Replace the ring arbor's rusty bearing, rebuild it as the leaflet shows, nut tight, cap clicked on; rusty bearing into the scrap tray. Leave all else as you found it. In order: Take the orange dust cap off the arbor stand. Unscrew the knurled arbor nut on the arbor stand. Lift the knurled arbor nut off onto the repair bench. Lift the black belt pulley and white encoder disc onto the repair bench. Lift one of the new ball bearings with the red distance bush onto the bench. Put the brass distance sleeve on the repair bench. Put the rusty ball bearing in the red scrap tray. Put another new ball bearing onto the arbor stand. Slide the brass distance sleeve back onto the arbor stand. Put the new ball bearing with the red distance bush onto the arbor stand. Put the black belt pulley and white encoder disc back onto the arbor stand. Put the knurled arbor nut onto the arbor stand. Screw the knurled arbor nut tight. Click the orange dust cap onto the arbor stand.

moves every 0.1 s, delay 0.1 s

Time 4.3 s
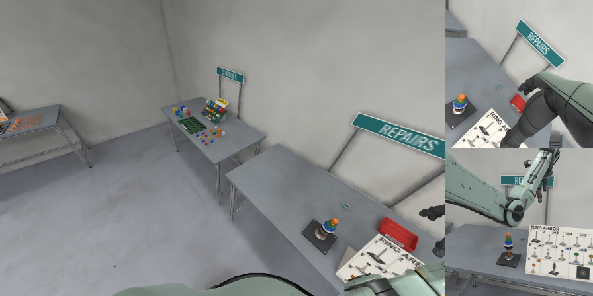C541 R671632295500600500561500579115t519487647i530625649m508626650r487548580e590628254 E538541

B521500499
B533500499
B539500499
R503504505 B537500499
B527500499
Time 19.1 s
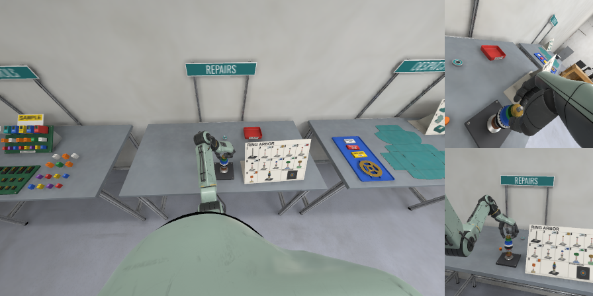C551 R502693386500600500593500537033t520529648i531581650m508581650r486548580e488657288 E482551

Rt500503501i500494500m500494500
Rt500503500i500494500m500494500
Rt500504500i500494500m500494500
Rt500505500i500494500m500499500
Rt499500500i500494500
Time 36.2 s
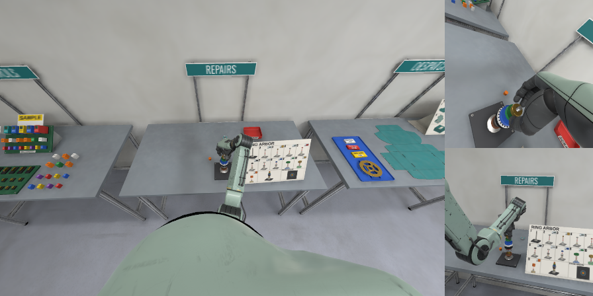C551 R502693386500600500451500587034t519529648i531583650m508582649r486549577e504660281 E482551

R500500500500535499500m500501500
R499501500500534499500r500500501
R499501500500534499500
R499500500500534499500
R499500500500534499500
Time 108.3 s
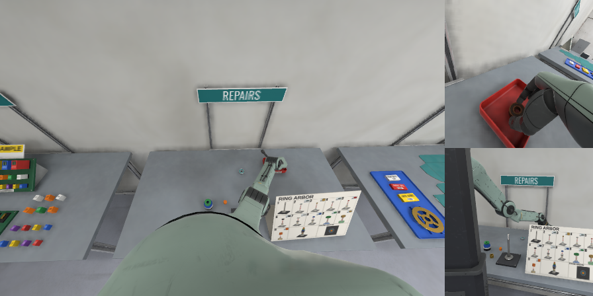C551 R592734393492597525593499536020t519529648i520583650m508554576r486552567e529645297 E482551

Rt500503499i500497499
Rt500499500i500501500
R500500500
Rt500499500i500501500
Ri500501500
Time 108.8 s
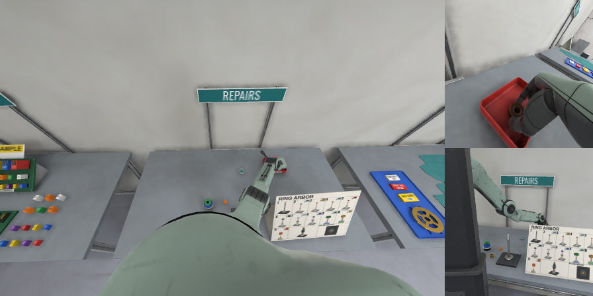C551 R592735393492597525593499536024t519527649i520585650m508554576r486552567e529645298 E482551

Rt500497500i500503500
Rt500496500i500504500
Rt500496500i500503500
Rt500498500m500499503r500499502
Rm500499507r500497507
Rm500498509r500497508
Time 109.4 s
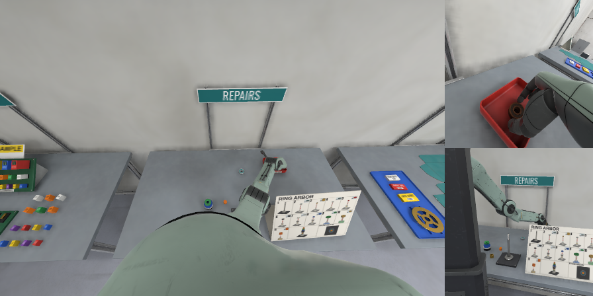C551 R592735394492597525593499536029t519523648i520589650m508553577r487551568e529645298 E482551

Rm500500507
Rr500500503
Rm500501502r500500502
R500498500m500500503r500500503
R500487500
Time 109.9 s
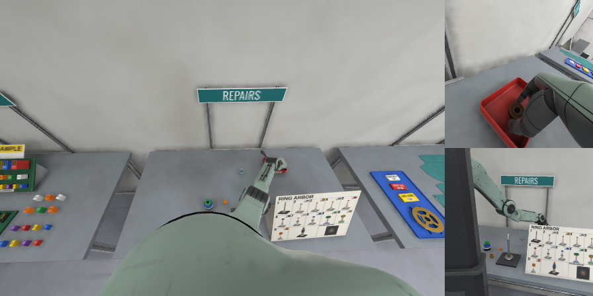C551 R592734394492597525593499536029t519523648i520589650m508553586r487549577e529645298 E482551

R498476499t500498500i499502500
R490473497501499500500t500495500i499506500m499500501r500500501
R480475496502497501500i500505500
R468485495502496501500m500500501
R458495493503495501500r500500501
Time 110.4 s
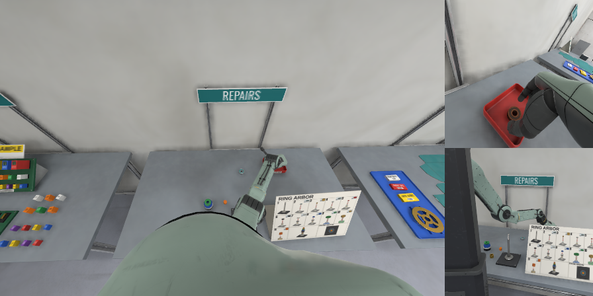C551 R586722393491596527593498538036t519519648i519594650m508552589r487549579e521654287 E482551

R452503492504494502500
R451504492504494502500
R451505492504494502500
R451505491504494503500
R453506492504494503500
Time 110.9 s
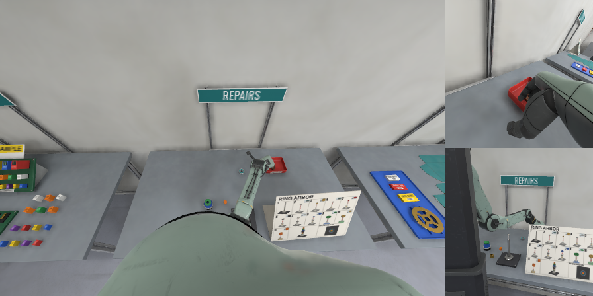C551 R560723388486594532588497547036t519518648i520594650m508552589r487549580e508663272 E482551

R455506493504494503500
R459508493503494502500
R464511494503495502500
R475513496502497502500
R486513498501498501500
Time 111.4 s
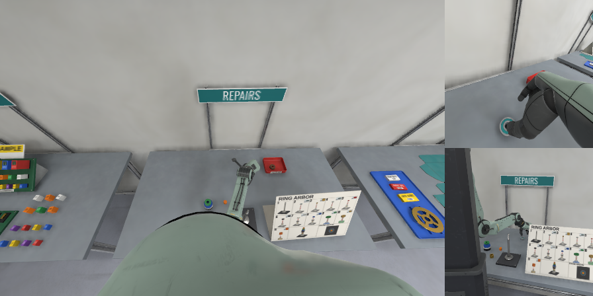C551 R537728385479591536583497555036t519518648i520594650m508552589r487549580e502667262 E482551

R494510499
R498505499
R500501500500500501500
hold
R500500500
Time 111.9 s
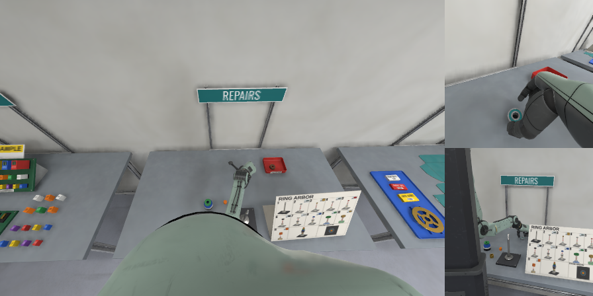C551 R535731384478591536583498556036t519518648i520594650m508552589r487549580e501667262 E482551

hold
hold
R498508498
R497514496t500505500i500496500m500500499r500500499
R498512497t501502500i500499500m499500500r500499500
R500506499t500503500i500497500
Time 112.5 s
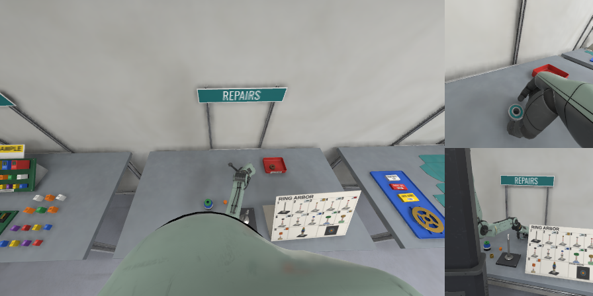C551 R534735383478591536583498556033t519521649i520592650m508552589r487549579e501667262 E482551

Rt500499500i499500500m500500501
hold
hold
Rt500503500i500496500
Rt500504500i501494500
Rt500505500
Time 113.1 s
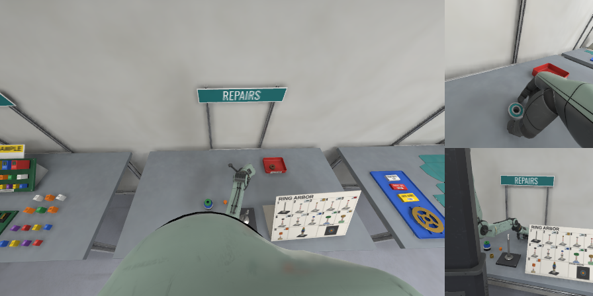C551 R534736383478591536583498556030t520522649i519589650m508552590r487548580e501667262 E482551

Ri500494500
Rt499504500i500495500
Ri500495500
Rt500504500i501494500
Rt500504500i500499500
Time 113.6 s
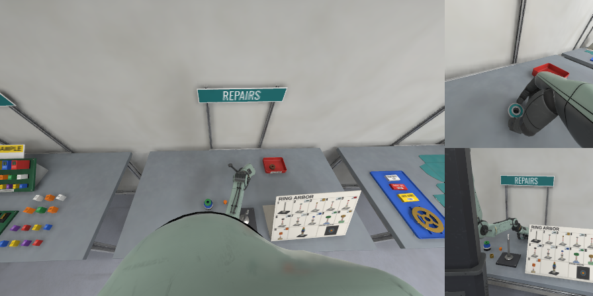C551 R534735383478591536583498556022t520526649i520583650m508552590r487548580e501667262 E482551

Rt500503499i500496499
Rt500508499i501492498m500500497r500501497
Rt501512498i502486497m500499496r500500496
hold
R500494500i501489498m500500496r500500497
